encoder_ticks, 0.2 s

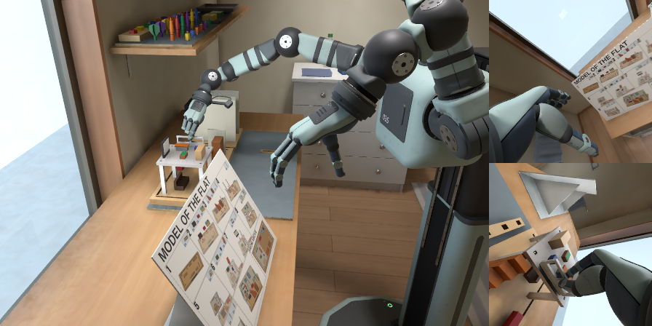R joints 111 32 3 53 -44 -38 -77, 644 -321 939, 35 0 -94, 28 95 11, 0, tips 13 32 105, 14 45 106, 6 37 55, -8 35 49. L joints 157 -15 -66 114 -64 -20 -7, 434 357 1160, 0 0 -100, -100 0 0, 81, tips 13 10 103, 18 -89 104, 3 -89 105, -11 -90 102. Torso joints 726. Base. Camera 582 888 1458, -8 -89 -46, -99 10 -1
3308,2414,2081,2655,1552,1614,1170,0,13,32,105,14,45,106,6,37,55,-8,35,49,3829,1876,1297,3344,1317,1823,1965,81,13,10,103,18,-89,104,3,-89,105,-11,-90,102,726,0,0,2048

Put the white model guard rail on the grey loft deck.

3298,2415,2085,2649,1551,1616,1167,0,13,39,102,15,38,103,5,37,56,-8,35,49,3829,1876,1297,3344,1317,1823,1965,81,13,10,103,18,-89,104,3,-89,105,-11,-90,102,726,0,0,2048
